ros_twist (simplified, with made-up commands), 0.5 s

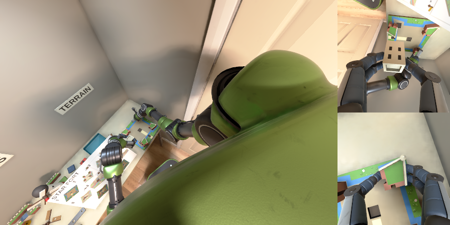R 637 -108 873, 48 6 -87, 15 -99 1, 45, tips 0 -32 145, 12 30 146, -12 30 146. L 397 24 1096, 15 -46 -88, 94 34 -1, 35, tips 0 26 145, 12 -26 146, -12 -26 146. Base. Camera 85 -41 1809, 38 -31 -87, -62 -78 0

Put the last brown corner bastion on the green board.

right_twist: {linear: {x: -0.001, y: -0.003, z: -0.020}, angular: {x: 0.02, y: 0.01, z: 0.00}}
right_gripper: {position: 0.030}
right_thumb: {thumb_x: 0.000, thumb_y: 0.000, thumb_z: 0.000}
right_index: {index_x: 0.000, index_y: 0.000, index_z: 0.000}
right_middle: {middle_x: 0.000, middle_y: 0.000, middle_z: 0.000}
left_twist: {linear: {x: 0.000, y: 0.000, z: 0.000}, angular: {x: 0.00, y: 0.00, z: 0.00}}
left_gripper: {position: 0.020}
left_thumb: {thumb_x: 0.000, thumb_y: 0.000, thumb_z: 0.000}
left_index: {index_x: 0.000, index_y: 0.000, index_z: 0.000}
left_middle: {middle_x: 0.000, middle_y: 0.000, middle_z: 0.000}
cmd_vel: {linear: {x: 0.000, y: 0.000}, angular: {z: 0.000}}
